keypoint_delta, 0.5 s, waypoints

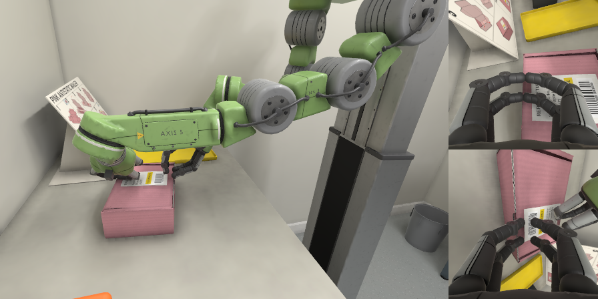R -116 312 581, -53 84 -11, -83 -54 -16, 8, tips 18 -4 147, 18 20 147, -18 20 147, -18 -6 147. L -263 320 574, -24 66 71, 97 17 18, 0, tips 19 9 130, 18 -4 130, -18 -6 130, -18 7 129. Base. Camera 410, 3 39 92, 100 -7 0

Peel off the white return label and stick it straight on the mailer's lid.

R489487556516486429529495432t500500500i500491500m500490500r500502500 L500502499501499502501499502t500498499i500502499m500502499r500498499 B500500500
